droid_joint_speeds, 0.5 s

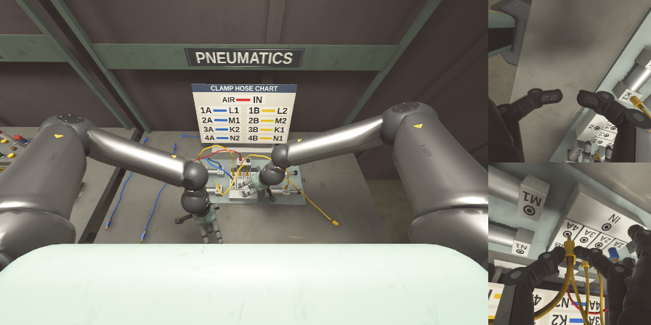R joints 81 26 -121 111 -45 -34 46, 456 -59 118, 29 16 -94, -50 87 -1, 8, tips 0 -13 143, 23 77 145, 0 12 145, -23 78 145. L joints 77 31 -116 131 -72 -31 27, 289 142 141, 2 2 -100, 95 32 2, 16, tips 0 18 129, 23 -102 129, 0 -16 130, -23 -100 131. Torso joints 925. Base. Head 0 57. Camera 125 1 818, 54 0 -84, 0 -100 0

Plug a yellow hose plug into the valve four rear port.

[-0.03, -0.09, 0.08, -0.48, 0.08, 0.30, -0.28, 1.00, 0.000, 0.000, 0.000, 0.000, 0.000, 0.000, 0.000, 0.000, 0.000, 0.000, 0.000, 0.000, 0.00, 0.00, 0.00, 0.00, 0.00, 0.00, 0.00, 0.88, 0.000, 0.000, 0.000, 0.000, 0.000, 0.000, 0.000, 0.000, 0.000, 0.000, 0.000, 0.000, 0.000, 0.000, 0.000, 0.000, 0.00, 0.00]
